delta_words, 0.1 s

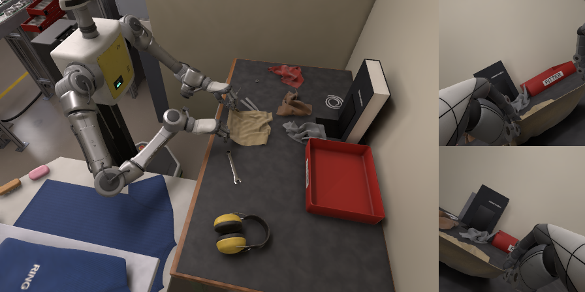R 17 825 711, 62 79 2, 77 -60 -21, 0, tips 18 48 132, 24 60 135, 7 56 133, -11 55 131. L 52 826 891, 51 79 -33, -77 59 23, 0, tips 18 -46 133, 26 -58 136, 7 -57 135, -11 -52 132. Base. Camera 1820, -1 78 62, 100 1 0

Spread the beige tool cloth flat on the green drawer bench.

R left 14 down 12 away 1 tipaway 0t500507497i499493498m500500500 L left 14 down 12 ccw 1t501489496i498509496m499502498
